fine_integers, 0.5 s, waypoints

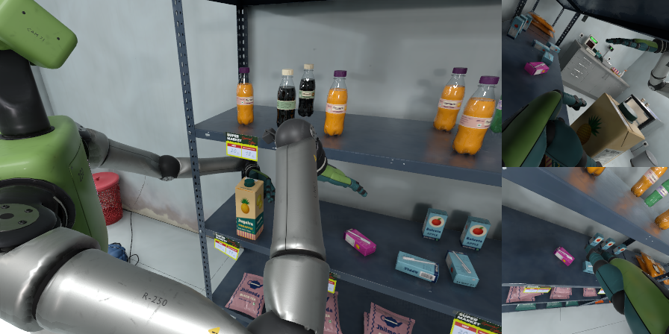R 587 -161 275, 1 0 -100, 99 17 1, 29, tips 56 104 74, 26 143 98, 4 153 102, -18 145 97, -40 123 85. L 565 165 138, -71 -67 -21, -68 73 -2, 96, tips 16 14 122, 24 -104 125, 6 -106 126, -10 -39 62, -21 -39 57. Camera 221 -589 634, 37 83 -43, 91 -41 -1
58687,-16128,27537,20198,23932,169,2936,5600,10367,7444,2643,14271,9829,414,15335,10203,-1753,14458,9713,-4003,12280,8520,56480,16454,13768,6555,-16915,5541,9600,1580,1385,12227,2380,-10374,12497,561,-10646,12590,-983,-3947,6189,-2134,-3939,5713

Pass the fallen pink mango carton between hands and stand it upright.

63365,-13273,17862,19681,23579,1261,2918,5577,10374,7448,2627,14356,9637,398,15331,10198,-1745,14460,9708,-4008,12196,8580,56589,22714,12729,9892,-17476,7363,9546,1506,1248,12285,2355,-10561,12433,657,-10620,12494,-983,-4029,6522,-2074,-3885,5925
